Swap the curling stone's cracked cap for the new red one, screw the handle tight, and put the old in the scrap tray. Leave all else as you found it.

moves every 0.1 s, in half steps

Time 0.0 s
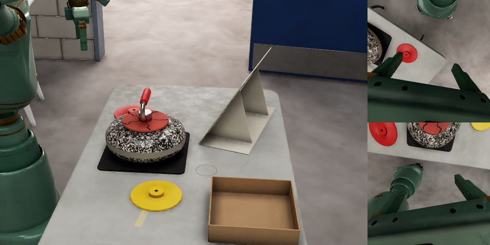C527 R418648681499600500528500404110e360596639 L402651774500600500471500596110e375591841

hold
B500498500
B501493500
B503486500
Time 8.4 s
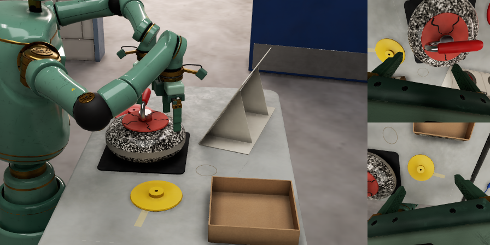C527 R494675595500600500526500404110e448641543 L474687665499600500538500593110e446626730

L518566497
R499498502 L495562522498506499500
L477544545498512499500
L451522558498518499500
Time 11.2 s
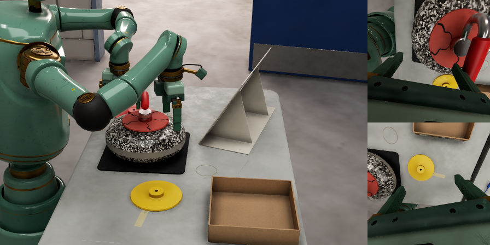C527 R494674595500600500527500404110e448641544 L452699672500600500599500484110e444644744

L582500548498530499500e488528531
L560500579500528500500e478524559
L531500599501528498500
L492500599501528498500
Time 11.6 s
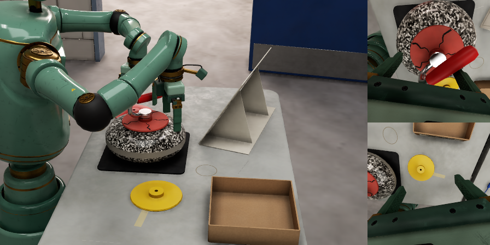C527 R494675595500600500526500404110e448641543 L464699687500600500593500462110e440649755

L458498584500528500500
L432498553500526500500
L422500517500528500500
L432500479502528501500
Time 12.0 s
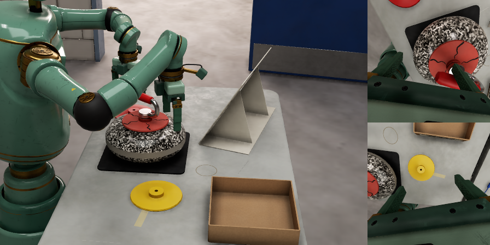C527 R494674596500600500526500404110e448641543 L453699699501600499583499444110e432650768

L453500450502528501500e524506460
L488500432502530501500e534510438
L526500429502530501500e536512429
L562498445500530500500
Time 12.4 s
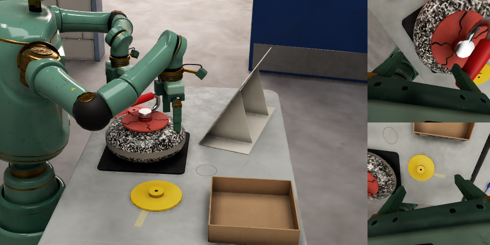C527 R494674595500600500526500404110e448641544 L450699686500600500569500427109e439652757

L587500472500530500500
L598500509498530499500
L591500540498528499500
L566498555500522497500
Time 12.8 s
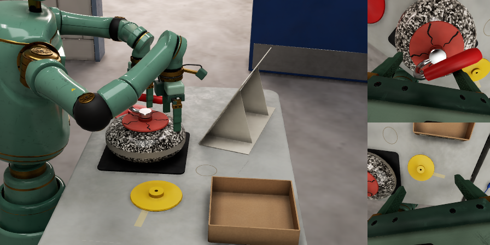C527 R494674595500600500526500404110e448641544 L468699687499600499550500413110e440655752

L536498547500516497500e488516521
L506498499e501510493
L484500449501502498500
L479498434
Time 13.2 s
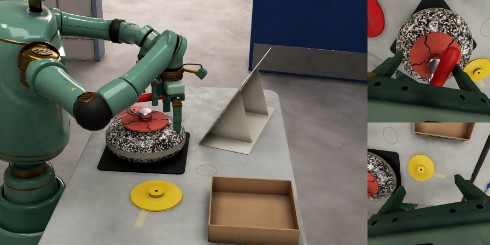C527 R494674596500600500526500404110e448641544 L471699687500600500543500410110e440657750

L483498448
L488500473
hold
hold
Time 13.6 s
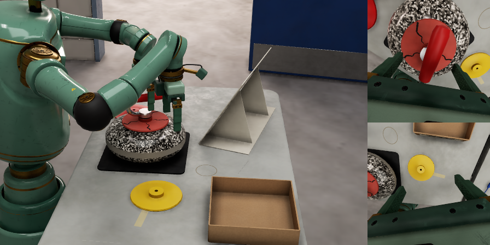C527 R494674595500600500526500404110e448641544 L469699680500600500543500410110e442656745

L500498500500500500460
L500498500500500500460
L500498500500500500460
L500500500500500500460
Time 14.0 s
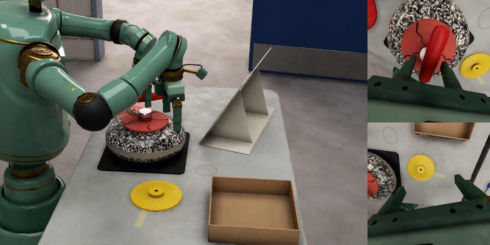C527 R494674595500600500526500404110e448641544 L469699680500600500543500410055e442656745

L500500500500500500460
L497500500500500500470
hold
L498496499
L498494499
L498492499
hold
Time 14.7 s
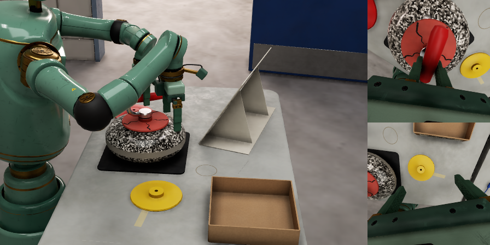C527 R494674595500600500526500404110e448641544 L469699680500600500543500410028e442656745

hold
L502492501500468500500
L503492503500436500500
L503492503500414500500e502470510
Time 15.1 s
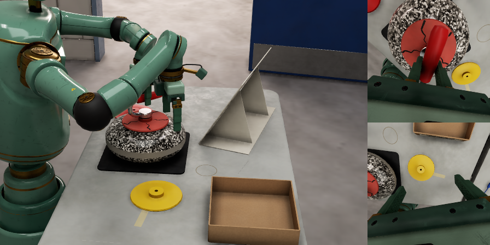C527 R494674595500600500526500404110e448641544 L469699680500600500569500427028e443653746

L505492504500400500500e503466505
L505492504500394500500e505460504
L506492505500392500500e505458504
L506492505502392501500e503458503
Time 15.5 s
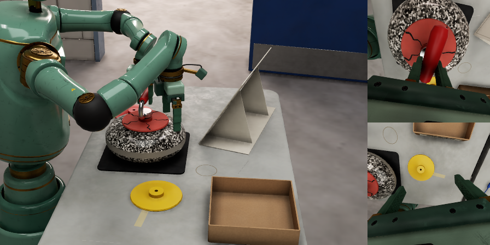C527 R494674595500600500526500404110e448641543 L470699680501600500600499497028e443646747

L507492508502396501500
L507492508502406501500
L507496508501424498500
L505492507503454497500
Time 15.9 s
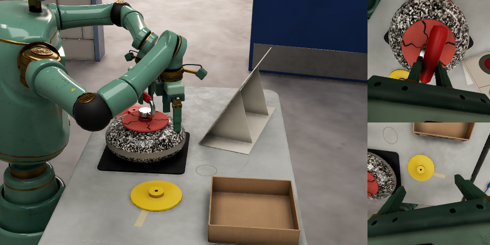C527 R494674595500600500526500404110e448641543 L470698680499600499585501552028e444639747

L503488505
L503490505
hold
hold
hold
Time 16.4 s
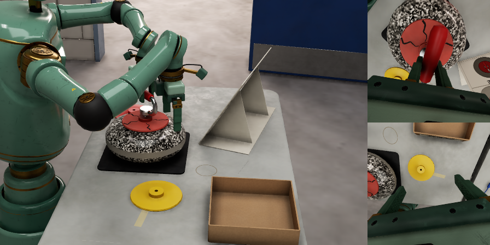C527 R494674595500600500527500404110e448641544 L471697681501600500581499559028e444637747

R494506526502498494470 L500478513500508500500
R491514557503496487500 L505462532500518500500
R485518583505496484500 L512470558500530500500
R482522596505496484500 L518486576499540502500
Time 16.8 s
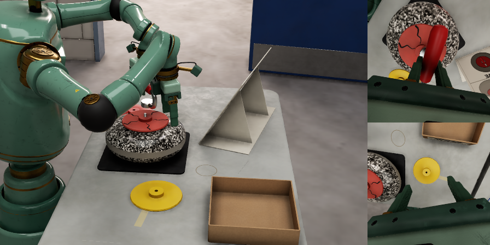C527 R492677606508600502529500404080e451643546 L472692688501600500588499548028e441635753

R481526600507496485500 L520496583500544500500
R480526602507494485500 L521496586500546500500
R477524599507494485500 L519498585500546500500e471530549
R474524600505496484500 L521498586501546498500
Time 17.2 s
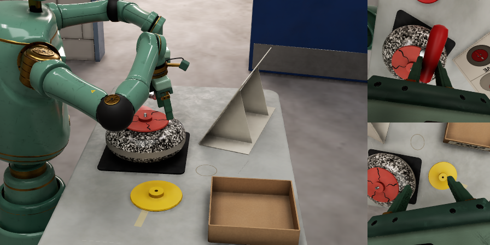C527 R488683627519598507532500405080e460647556 L477691706500600499599500515028e435640765

R471524600505496484500e549530570 L521498586501546498500
R470524599507494485500 L521498586501544498500
R466524596506494487500 L521498586500546500500
R461524594504494488500 L522496584500546500500
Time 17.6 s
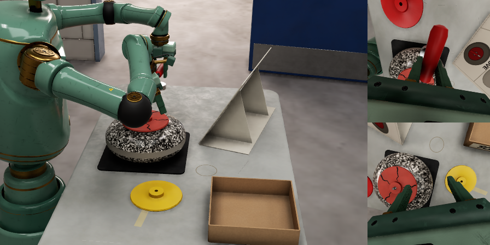C527 R483688646528595510535500406080e471653573 L481692723500600500599500485028e429645773

R456524593e535518594 L520496583501546498500
R456524590501494498500e528518599 L519498585501546498500
R456526590502494501500e520516600 L521498586501546498500
R457524586502494501500e512514597 L520498583501546498500
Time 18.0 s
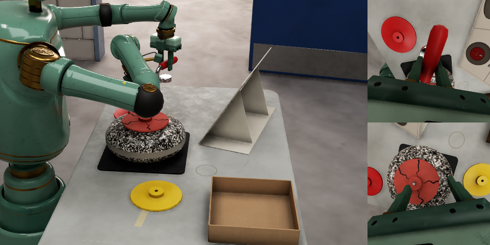C527 R473694669532594513539499408080e477656594 L486692744499600500586501449028e424649778

R464518571e505512581 L520496583501546498500
R472514551 L519496585501546498500
R484508526500498500500 L522498584500546497500
L522508582500544497500
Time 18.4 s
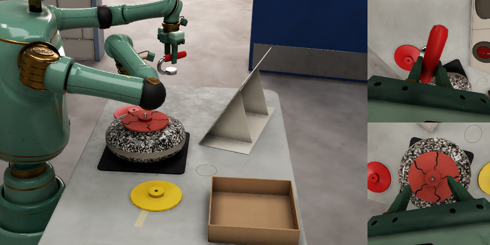C527 R467698681532594513540499409080e478657607 L490692763499600499563500422028e422652779

L519536572503538497500
L516566559503532497500
L511590534501520498500
L504598511
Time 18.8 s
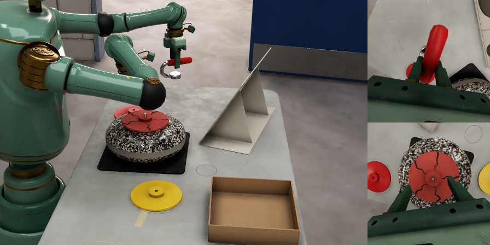C527 R467698681531594513541499409080e478658607 L493702775499600499544500410028e422660777

L501586498
L501562496
L501532496
hold
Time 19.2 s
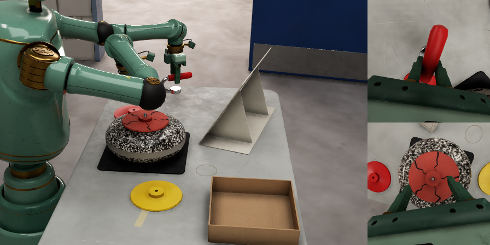C527 R467698681531594513541499409080e478658607 L493719776499600500543500410028e421667774

L500498497
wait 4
R498498499
hold
hold
R507518495 L500518500
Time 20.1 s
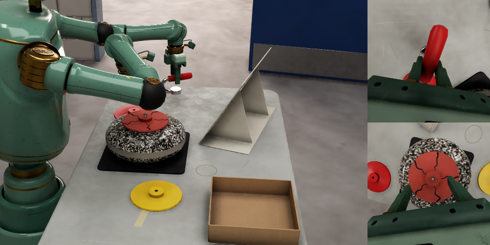C527 R467697680531594513541499409080e478657607 L493720776500600500543500410028e421667774

R515540491 L500540500
R515556491503500500500 L500554497
R509562495e476566478 L500552500500500497500
R503556497e477556487 L500538500
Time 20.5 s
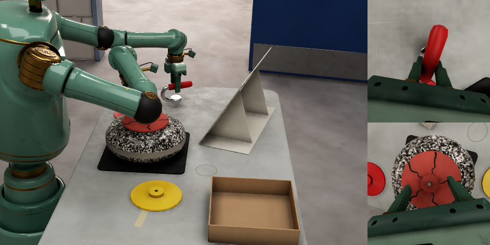C527 R469709679531594514541500409080e474668603 L493730776500600500543500410028e421672772

R498540499e483538492 L498524499
R498522499 L498516499
L500514500
L500506500
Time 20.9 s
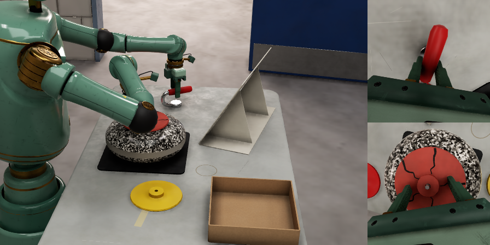C527 R469715679531594514541500409080e472674602 L493735776500600500543500410028e421673771

hold
hold
R500498500500500500460
R500498500500500500460
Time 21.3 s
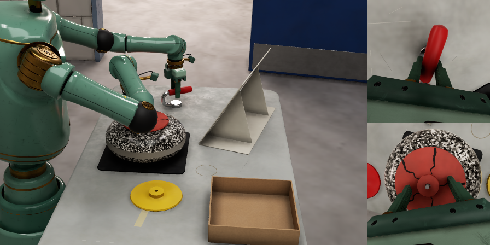C527 R469714679531594514541500409068e472674602 L493735776500600500543500410028e422673770

R500498500500500500460
R500500500500500500460
R500498500500500500490
R498498499500500500490
R498498499500500500490
hold
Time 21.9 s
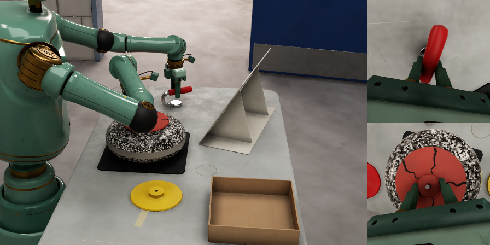C527 R469714679531594514541500409045e472674602 L493735776500600500543500410028e421673770

hold
hold
hold
L498498499
L498498499500500500522
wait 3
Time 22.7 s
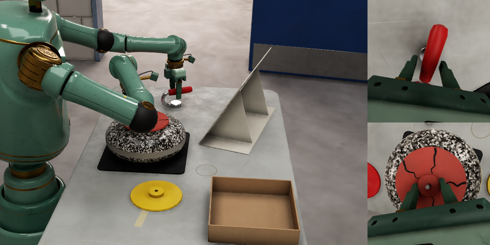C527 R469714679531594514541500409045e472674602 L493735775500600500543500410050e421673771

R500494500 L500492500
R500470500 L499468502
R500440497 L494444498500500500530
R507418488 L474434487
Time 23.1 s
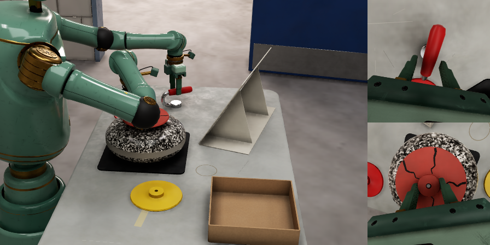C527 R469708679531594515541501409045e474669603 L493729775501600500543500410061e421672773

R521414473 L450442476
R542442451e505464445 L426466461
R561474431e487500418 L409490453
R572492420e475514406 L400502448
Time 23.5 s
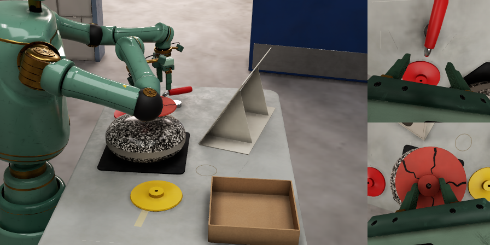C527 R476696672531594515541501409045e475661592 L482721770502600501543500410080e408672783

R574496418e472512411 L400504448497500503500
R574498418500500497500 L402506450
R572498420 L405504452
R572498420 L422502460
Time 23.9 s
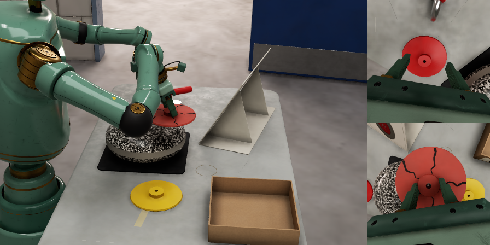C527 R494696652531594515542501409045e469663574 L459721758502600501543500410080e395671790

R572498420 L444502471
R575496419 L471502485
R574496421 L489502494
R572498420
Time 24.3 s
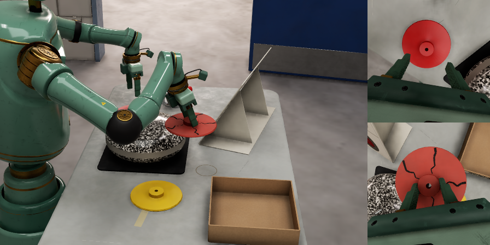C527 R508696636530594515542501409045e462662563 L452721754502600500543500410080e391671792

R572496420
R572496420 L497500500499500502500
R569496424e492502491
R554498439
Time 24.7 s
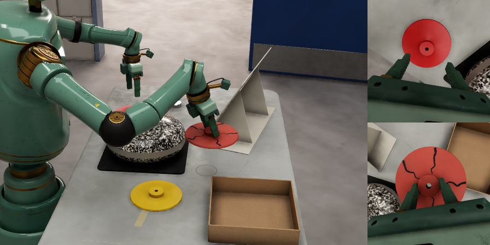C527 R526696617530594515542501409045e459661559 L452721754501600500543499410080e391671792

R538498456
R520496478 L500498500
R507496495
R500498500
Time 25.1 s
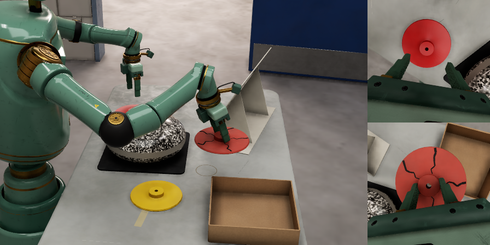C527 R531696611530594515541501409045e459661559 L452721754500600500543499410080e391671792

hold
L499504502
L499528504
L498554509
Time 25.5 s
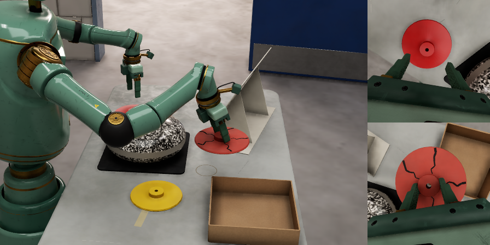C527 R531696611531594515541501409045e459661559 L452724754500600500543500410080e390672791

L498574509
L499582507
L499572504
L499554502
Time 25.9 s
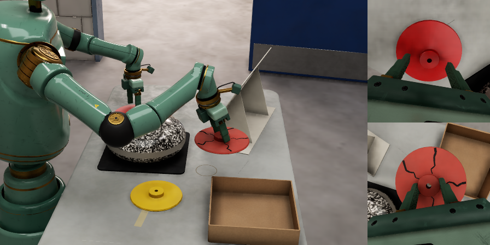C527 R531696611530594515541501409045e459661559 L452740756500600499543500410080e388679788

L499528502501500498500
L500508500
hold
hold
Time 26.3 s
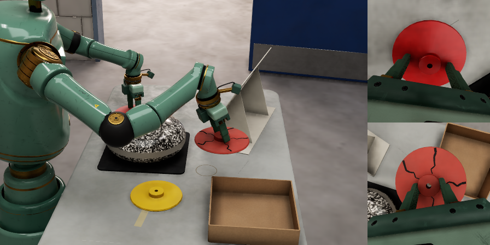C527 R531696611531594515541501409045e459661559 L452744756500600500543500410080e387681787

L497498500500500500460
L499498502500500500460
L500500500500500500460
L500500500500500500490
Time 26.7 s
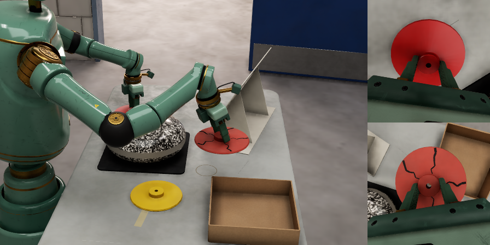C527 R531696611531594515541501409045e459661559 L452744756500600500543500410046e387681787

L498500499500500500490
L498500499500500500490
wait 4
L499468502
L499436502
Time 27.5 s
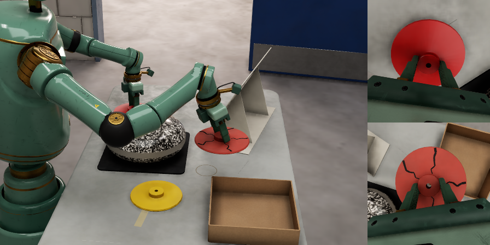C527 R531696611530594515541501409045e459661559 L451742756500600500543500410046e387680788

L499408502502500501500
L498392499
L502386491
L503392477
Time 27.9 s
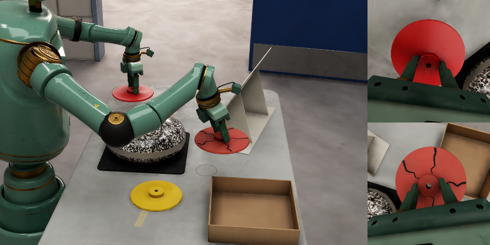C527 R531696611531594515541501409045e459661559 L452718754500600500543500410046e391670792

L508404455
L515420430
L520446411
L523470398
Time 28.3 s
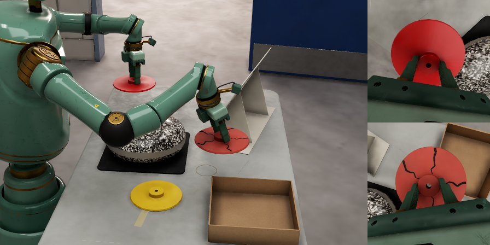C527 R531696611530594514541501409045e459661559 L456704738500600500543500410046e404662790

L524486394500500500500e588500445
L524494394e584506434
L525498392500500500500
L525496392
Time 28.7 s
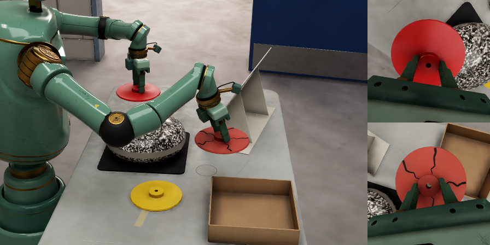C527 R531696611531594514541501409045e460661559 L462703715499600501543501410046e422662776

R497498500501500498500 L525496392
L524496394
L524498394e554500410
L523498395e545504408
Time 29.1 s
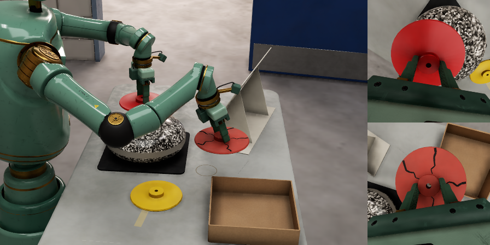C527 R531696611531594515541501409045e459661558 L467703692499600501543501410046e436660758

L520498414
L514496437
L506498467
hold
